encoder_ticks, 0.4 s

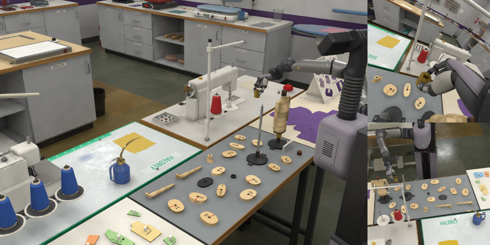R joints 125 43 55 81 111 42 -135, 635 -139 1099, 4 41 -91, 100 -9 0, 12, tips 16 22 104, 15 57 106, 5 38 53, -8 37 47. Torso joints 779. Base. Camera -670 1166 1795, 75 -50 -43, -55 -83 0
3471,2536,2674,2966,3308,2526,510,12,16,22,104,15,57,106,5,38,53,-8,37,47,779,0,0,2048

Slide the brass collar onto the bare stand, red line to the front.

3494,2617,2722,3106,3347,2555,398,0,18,42,98,16,36,98,5,38,53,-8,37,47,779,0,0,2048
